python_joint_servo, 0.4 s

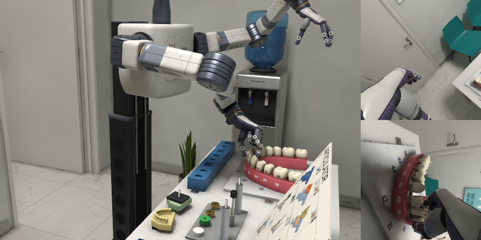R joints 85 -1 -121 109 -144 103 -99, 453 -6 81, 28 -62 -74, 91 40 1, 15, tips 15 26 125, 15 66 125, 7 44 67, -10 42 60, -21 40 55. L joints 104 68 -66 103 -98 94 -147, 526 361 454, 0 0 -100, -100 0 0, 96, tips 15 12 123, 21 -106 124, 4 -106 125, -13 -107 122, -28 -104 102. Torso joints 705. Base. Camera 915 -1135 534, -54 80 -27, 83 56 2
right.servo_j([1.485, -0.012, -2.110, 1.895, -2.509, 1.791, -1.723])
right.gripper.move(0.015)
right.move_thumb(0.015, 0.026, 0.125)
right.move_index(0.015, 0.066, 0.125)
right.move_middle(0.007, 0.044, 0.067)
right.move_ring(-0.010, 0.042, 0.060)
right.move_little(-0.021, 0.040, 0.055)
left.servo_j([1.807, 1.184, -1.155, 1.795, -1.710, 1.638, -2.567])
left.gripper.move(0.096)
left.move_thumb(0.015, 0.012, 0.123)
left.move_index(0.021, -0.106, 0.124)
left.move_middle(0.004, -0.106, 0.125)
left.move_ring(-0.013, -0.107, 0.122)
left.move_little(-0.028, -0.104, 0.102)
torso.move(0.705)
base.move(0.000, 0.000, 0.000)

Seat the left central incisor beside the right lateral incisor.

right.servo_j([1.640, 0.031, -1.996, 2.070, -2.355, 1.878, -1.726])
right.gripper.move(0.044)
right.move_thumb(0.015, 0.003, 0.125)
right.move_index(0.015, 0.091, 0.126)
right.move_middle(0.007, 0.044, 0.073)
right.move_ring(-0.010, 0.042, 0.063)
right.move_little(-0.021, 0.039, 0.059)
left.servo_j([1.804, 1.185, -1.150, 1.796, -1.711, 1.639, -2.567])
